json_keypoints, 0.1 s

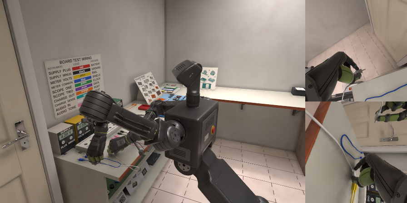R 447 155 14, 67 -17 -73, 34 94 9, 10, tips 14 29 124, 16 64 126, 6 44 75, -10 40 66, -21 39 59. L 364 337 97, 11 -17 -98, 30 -93 20, 2, tips 16 -34 125, 16 -57 125, 7 -45 63, -10 -43 57, -22 -42 52. Base. Camera -323 826 665, 54 -78 -32, -82 -57 -2
{"right": {"points": [367.7, 175.6, 101.3, 442.4, 140.8, 12.9, 452.5, 168.9, 15.5], "thumb": [14.0, 29.1, 124.3], "index": [15.5, 64.1, 125.6], "middle": [6.1, 43.9, 74.6], "ring": [-10.1, 40.2, 65.9], "little": [-21.5, 38.7, 59.4]}, "left": {"points": [350.4, 357.6, 214.4, 367.4, 327.1, 99.1, 360.9, 347.5, 94.8], "thumb": [15.6, -34.0, 124.5], "index": [16.1, -56.8, 125.1], "middle": [6.5, -45.1, 63.4], "ring": [-10.0, -42.7, 57.1], "little": [-22.1, -41.8, 51.7]}, "base": [0.0, 0.0, 0.000]}

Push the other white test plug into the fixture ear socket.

{"right": {"points": [367.4, 175.6, 101.1, 442.7, 142.4, 12.8, 451.7, 167.4, 15.1], "thumb": [15.3, 32.9, 124.1], "index": [15.5, 59.1, 125.6], "middle": [6.1, 43.8, 74.6], "little": [-21.2, 38.7, 59.5]}, "left": {"points": [350.1, 357.7, 214.6, 366.9, 328.1, 99.0, 361.0, 346.8, 95.1], "thumb": [16.6, -40.8, 122.4], "index": [17.0, -50.5, 123.0], "middle": [6.5, -45.1, 63.5], "ring": [-10.3, -42.9, 56.7], "little": [-21.6, -41.8, 51.5]}, "base": [-0.2, -0.2, 0.000]}
